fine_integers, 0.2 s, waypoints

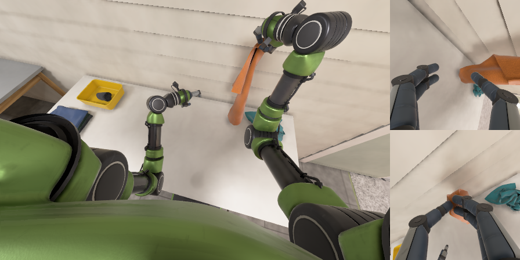R 665 -118 1372, 74 0 -67, -33 -87 -37, 0, tips 0 -13 145, 12 3 146, -12 4 145. L 575 134 1100, 65 -30 -70, 29 -75 59, 60, tips 0 39 145, 12 -38 147, -12 -38 146. Base. Camera 98 15 1645, 47 11 -88, 22 -97 0
66468,-11759,137179,-26024,6874,-11570,0,0,-1251,14533,1151,337,14645,-1151,368,14486,57543,13417,110012,24202,6669,8004,6019,0,3929,14543,1152,-3810,14678,-1152,-3790,14648,0,0,0

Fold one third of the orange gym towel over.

66574,-11584,138042,-25873,6856,-11742,0,0,474,13736,1151,-1022,13963,-1152,-609,14058,57466,13406,110140,24201,6585,8056,6042,0,3916,14464,1152,-3836,14681,-1151,-3847,14647,-3,14,2
